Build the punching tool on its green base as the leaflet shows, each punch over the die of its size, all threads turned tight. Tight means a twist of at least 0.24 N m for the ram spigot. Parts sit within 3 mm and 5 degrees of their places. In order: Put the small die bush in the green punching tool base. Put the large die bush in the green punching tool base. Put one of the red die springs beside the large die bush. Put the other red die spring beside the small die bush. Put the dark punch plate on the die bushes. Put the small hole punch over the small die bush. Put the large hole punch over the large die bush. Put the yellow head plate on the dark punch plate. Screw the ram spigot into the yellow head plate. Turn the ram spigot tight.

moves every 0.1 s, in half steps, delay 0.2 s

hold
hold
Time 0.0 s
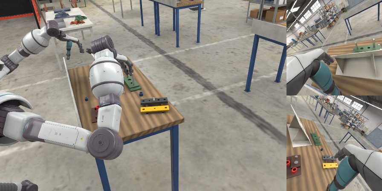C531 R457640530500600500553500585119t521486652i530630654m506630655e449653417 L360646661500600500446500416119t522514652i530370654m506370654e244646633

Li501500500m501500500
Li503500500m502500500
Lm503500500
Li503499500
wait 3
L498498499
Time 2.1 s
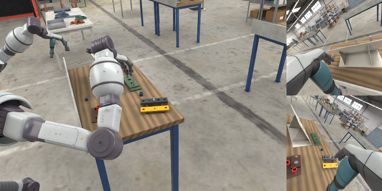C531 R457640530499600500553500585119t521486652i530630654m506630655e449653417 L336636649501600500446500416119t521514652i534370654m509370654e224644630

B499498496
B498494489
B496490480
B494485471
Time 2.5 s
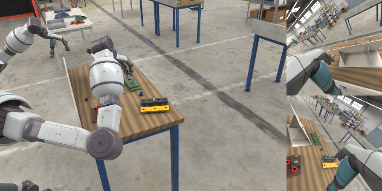C531 R458639526500600500555500583119t521486652i530630654m506630655e449653414 L341637648501600500444500417119t521514652i534370654m509370654e227643630

B493481464
B491478457
B490475451
L499498498 B488472444
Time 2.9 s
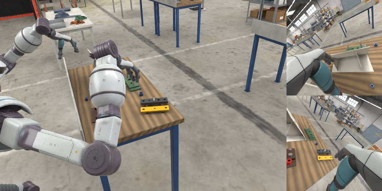C531 R468640502500600500563500578119t521486652i530630654m506630655e447653389 L363637634501600500436500423119t521514652i534370654m509370654e249643628

B487469439
B486467435
B485465432
B485464429
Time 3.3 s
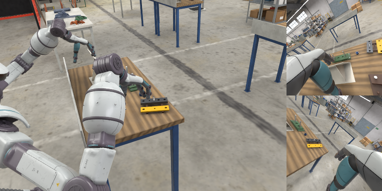C531 R480640449499600500578500563119t521486652i530630654m506630655e438653349 L404636600500600500422500438119t521514652i534370654m509370654e286643619

B484464427
B484463426
B484463426
B484464427
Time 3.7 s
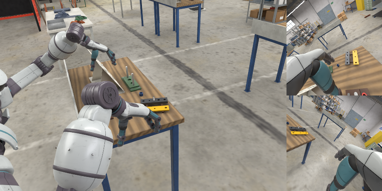C531 R480640391499600500590500545119t521486652i530630654m506630655e418653303 L439636555500600500410500456119t521514652i534370654m509370654e328643600

B484465430
L496500501 B485466433
B487468437
B488470441
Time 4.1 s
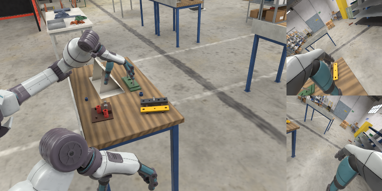C531 R470640342500600501596500527119t521486652i530630654m506630655e388653263 L460636511500600500404500474119t521514652i534370654m509370654e364643572

B489473447
B490476453
B492480460
B494483467
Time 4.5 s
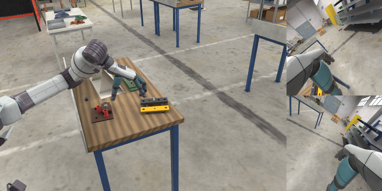C531 R452640298500600501600500510119t521486652i530630654m506630655e360653237 L473636466500600500400500491119t521514652i534370654m509370654e387643547

B495487475
B497491483
B499496491
B501499498
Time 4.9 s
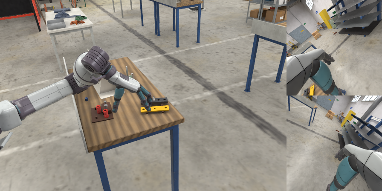C531 R444640283500600501600500503119t521486652i530630654m506630655e345653226 L475636450500600500400500498119t521514652i534370654m509370654e397643533

B503499502
B507497504
B511496505
B515494507
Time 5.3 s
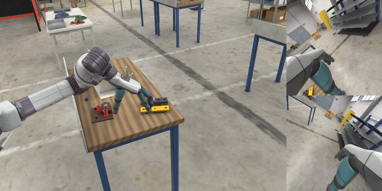C531 R445639284500600500600500503119t521486652i530630654m506630655e347653226 L476636450500600500400500498119t521514652i534370654m509370654e398643532

B518493508
B522492510
B525491512
B529489514
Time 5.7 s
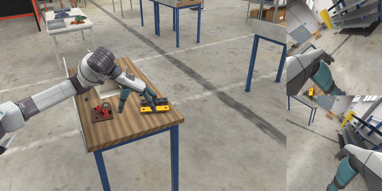C531 R456640284500600500600500506119t521486652i530630654m506630655e359653225 L483636451500600500400500495119t521514652i534370654m509370654e402643532

B532488515
B535487516
B538486518
B541485520
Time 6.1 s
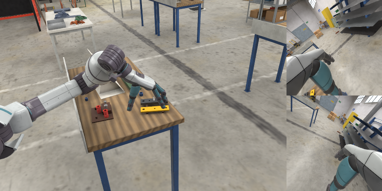C531 R477640288500600500599500511119t521486652i530630654m506630655e380653223 L495636456500600500400500490119t521514652i534370654m509370654e410643532

B544484521
B548483522
B551482523
B553481525
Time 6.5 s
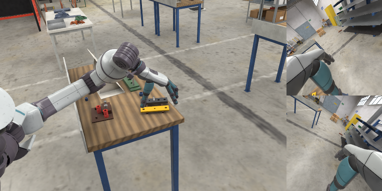C531 R500639293500600500599500516119t521486652i530630654m506630655e410653223 L508636462501600500401501484119t521514652i534370654m509370654e420643533

B555480526
B557480527
B559479528
B561478529
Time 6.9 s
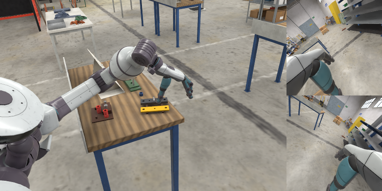C531 R536640303500600500597500525119t521486652i530630654m506630655e447653225 L529636472501600500403500476119t521514652i534370654m509370654e433643535

B564478530
B565477530
B567476531
B568476532
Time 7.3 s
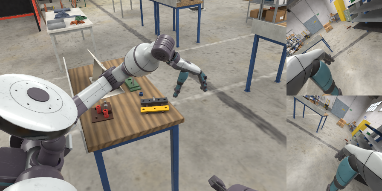C531 R567640314500600500595500533119t521486652i530630654m506630655e490653230 L547636482501600500405500468119t521514652i534370654m509370654e448643538

B569476533
B570476533
B571476533
B572475533
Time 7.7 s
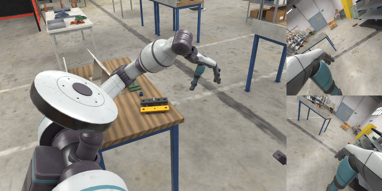C531 R608640335500600500590500543119t521486652i530630654m506630655e535653241 L570636500501600500409500458119t521514652i534370654m509370654e463643543

B572475534
B572475534
B572475534
B572475534
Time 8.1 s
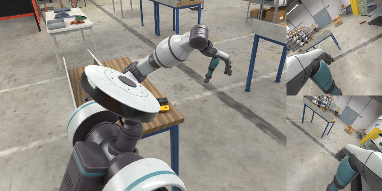C531 R644640358499600500586500552119t521486652i530630654m506630655e581653257 L590636518500600500414500449119t521514652i534370654m509370654e479643550

B572475534
B571475533
B570475533
B569475532
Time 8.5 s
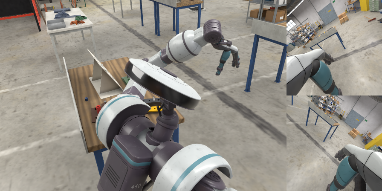C531 R674640381499600500581500559119t521486652i530630654m506630655e625653278 L605636535501600500419500441119t521514652i534370654m509370654e493643559

B568476532
B567477531
B566477531
B564477530
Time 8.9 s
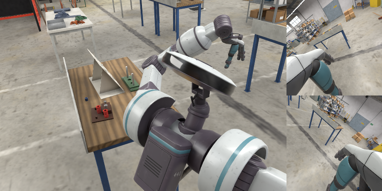C531 R707640412499600500574500568119t521486652i530630654m506630655e665653301 L622636558500600500426500433119t521514652i534370654m509370654e507643568

B562478530
B560479528
B558479527
B556480526
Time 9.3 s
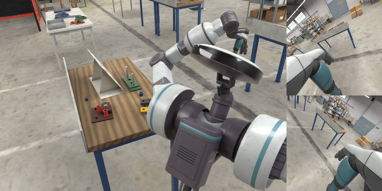C531 R728640436499600500568501573119t521486652i530630654m506630655e700653326 L632636575500600500431500427119t521514652i534370654m509370654e518643578

B554481525
B551482524
B548483523
B545484522
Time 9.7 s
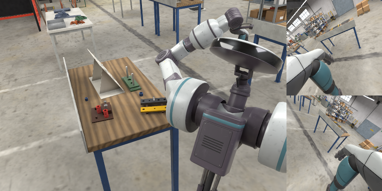C531 R750640465499600500562501579119t521486652i530630654m506630655e727653350 L642637596500600500438500422119t521514652i534370654m509370654e527643587

B542485520
B539485518
B536486517
B533488516
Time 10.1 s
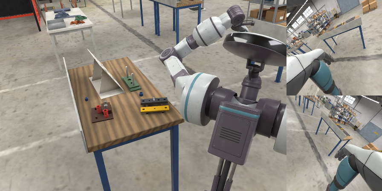C531 R761640484499600500557501582119t521486652i530630654m506630655e748653370 L647636608500600500442500419119t521514652i534370654m509370654e534643595

B530489514
B527490512
B523492511
B519493509
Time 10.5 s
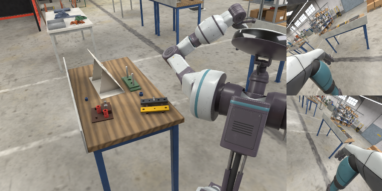C531 R770640499499600500554501584119t521486652i530630654m506630655e762653386 L650637619500600500445500416119t521514652i534370654m509370654e538643600

B515494507
B512495506
B509497504
B505498502
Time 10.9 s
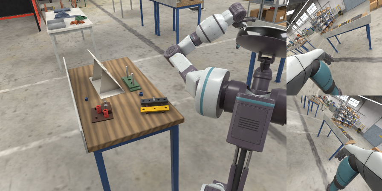C531 R775640508499600500552501586119t521486652i530630654m506630655e769653394 L652636625500600500447500415119t521514652i534370654m509370654e540643604

B502499501
B503499503
B507498507
B512496511
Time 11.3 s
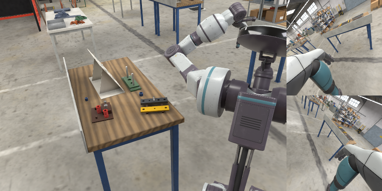C531 R775640510500600500551500586119t521486652i530630654m506630655e771653396 L652636626500600500448500415119t521514652i534370654m509370654e541643604

B516495516
B521493520
B525492523
B529491527
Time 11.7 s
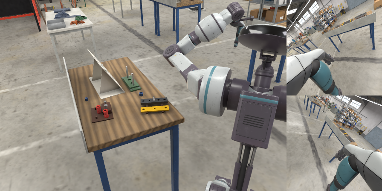C531 R778640525500600500547500589119t521486652i530630654m506630655e778653408 L648636634501600500453500412119t521514652i534370654m509370654e538643606

B532490531
B536488535
B540487538
B544486541
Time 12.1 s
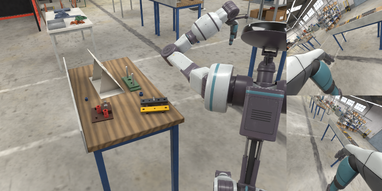C531 R780639552500600500538500593119t521486652i530630654m506630655e791653434 L641636648501600500462501408119t521514652i534370654m509370654e535643609

B548486545
B551485548
B554484551
B556483553
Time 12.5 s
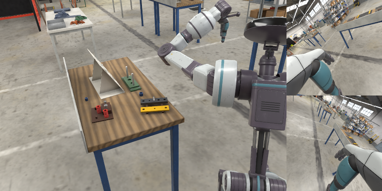C531 R780640591500600500525500597119t521486652i530630654m506630655e806653475 L628636666500600500475500403119t521514652i534370654m509370654e528643613

B559483556
B562482558
B564482560
B566481562
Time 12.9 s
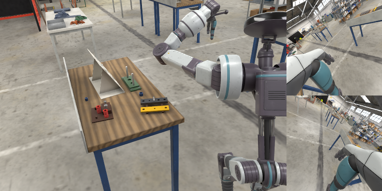C531 R773640632500600500510500600119t521486652i530630654m506630655e817653527 L612636684500600501489501401119t521514652i534370654m509370654e520643617

B568481564
B569481566
B571480567
B572480567
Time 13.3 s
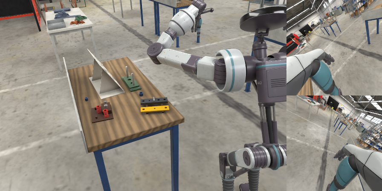C531 R755640683500600499491500600119t521486652i530630654m506630655e818653588 L587636704500600500509500400119t521514652i534370654m509370654e509643620

B572480568
B572480568
B573479569
B573479569
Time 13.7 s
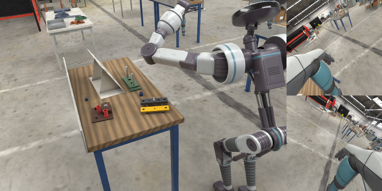C531 R725640733500600499471501596119t521486652i530630654m506630655e806654653 L557636718500600500529500404119t521514652i534370654m509370654e498643621

B573480568
B572480567
B571480567
B569480566
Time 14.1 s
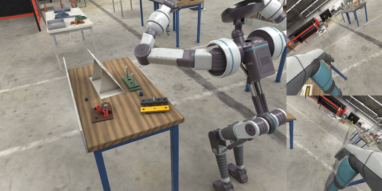C531 R686640775500600499452501587119t521486652i530630654m506630655e782653714 L524636727500600500548500412119t521514652i534370654m509370654e486643619

B568481564
B567481563
B565482561
B562482559
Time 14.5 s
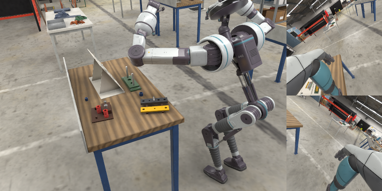C531 R641640807500600499435501576119t521486652i530630654m506630655e747653766 L492636728500600501564500423119t521514652i534370654m509370654e476643615

B560482557
B557483555
B555484552
B552485548
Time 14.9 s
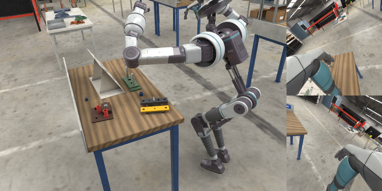C531 R592640830500600499422501562119t521486652i530630654m506630655e709654806 L460636723500600500578500437119t521514652i534370654m509370654e468643610

B548485545
B544486543
B541487540
B538488536
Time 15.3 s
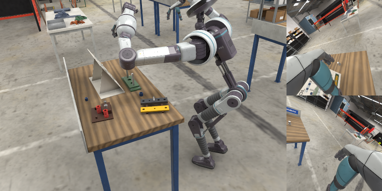C531 R555640840500600499414501551119t521486652i530630654m506630655e673654832 L439637716500600500585500448119t521514652i534370654m509370654e461643605

B534490532
B530491528
B526492524
B521493520
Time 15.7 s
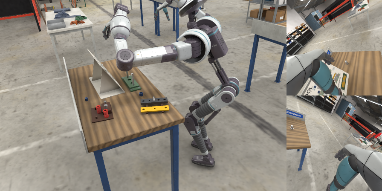C531 R531640843501600499410501544119t521486652i530630654m506630655e645653848 L426637711500600500589500455119t521514652i534370654m509370654e458643601

B517494517
B513495513
B509497508
B504498504
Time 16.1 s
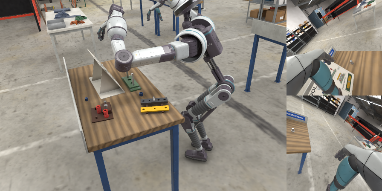C531 R517640844500600500408501539119t521486652i530630654m506630655e630653855 L419636706500600500592500460119t521514652i534370654m509370654e456643599

B502498504
B502496512
B505493523
B507488536
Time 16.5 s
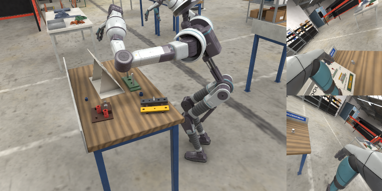C531 R513639844500600500407500537119t521486652i530630654m506630655e626653857 L418636704500600500592500462119t521514652i534370654m509370654e456643597

B510484546
B512481555
B514479563
B515477570
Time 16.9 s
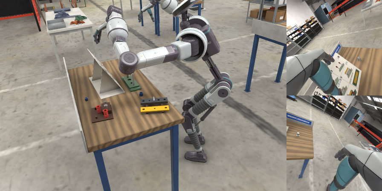C531 R487640836500600500403500522119t521486652i530630654m506630655e602653865 L415636683500600500597500477119t521514652i534370654m509370654e468643585

B516476574
B516475577
B517474578
B517474578
